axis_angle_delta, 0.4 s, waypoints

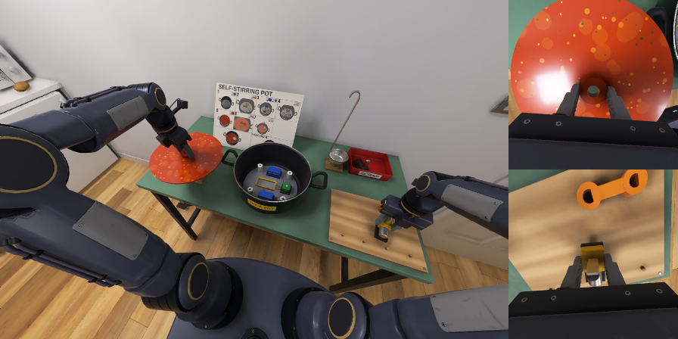R 373 -367 46, 0 0 -100, -30 -96 0, 33. L 426 366 177, 16 -6 -99, -34 -94 0, 43. Base. Camera 47 18 611, 63 15 -77, 23 -97 0

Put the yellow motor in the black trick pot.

right position: 0.3 1.2 7.4; rotation: 0.00 -0.02 -1.00 8.3; gripper: 2.2
left position: 0.0 0.0 0.1; rotation: 0.30 0.03 0.95 0.8; gripper: 3.1
base: 0.0 0.0 0.0
